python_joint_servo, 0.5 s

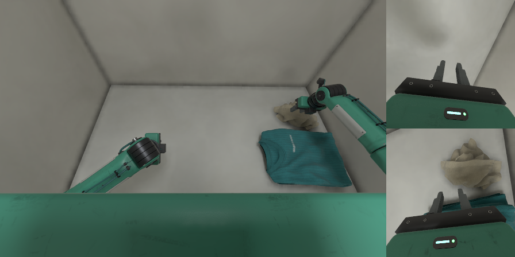R joints 31 54 -36 76 57 -62 15, 658 -532 975, 37 0 -93, -10 -99 -4, 37. L joints 9 32 -47 130 3 -93 145, 437 144 1011, 53 1 -85, 85 0 53, 28. Torso joints 861. Base. Head 0 57. Camera 124 -2 1638, 54 0 -84, 0 -100 0
right.servo_j([0.548, 0.938, -0.625, 1.325, 0.992, -1.087, 0.268])
right.gripper.move(0.037)
left.servo_j([0.166, 0.550, -0.827, 2.276, 0.044, -1.618, 2.530])
left.gripper.move(0.028)
torso.move(0.861)
base.move(0.000, 0.000, 0.000)
head.move(-0.001, 1.000)

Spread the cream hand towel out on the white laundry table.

right.servo_j([0.645, 0.756, -0.659, 1.039, 0.931, -1.042, 0.241])
head.move(-0.003, 1.000)
